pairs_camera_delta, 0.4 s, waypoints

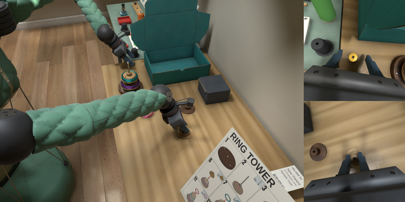R 135 106 1030, 51 58 64, 15 67 -73, 24. L -110 -228 1403, 60 55 57, 8 67 -73, 70. Base. Camera 816, -2 -74 -68

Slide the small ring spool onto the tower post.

R: position x=-16 y=-55 z=-26 rotation rx=+0.0 ry=+0.1 rz=-0.1 grip=-24 | L: position x=+0 y=+0 z=+0 | base forward=+0 left=+0 turn_left=+0.0
